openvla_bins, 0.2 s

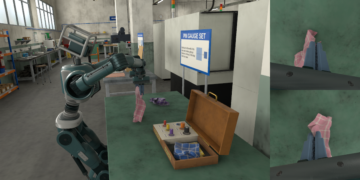R 48 22 1478, 6 96 26, -98 10 -15, 3. L 16 -36 1694, 5 96 27, 99 -9 13, 2. Base. Camera 634, -5 -96 -26

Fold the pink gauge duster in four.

118 142 130 130 128 127 1 119 142 130 128 128 128 0 128 128 128
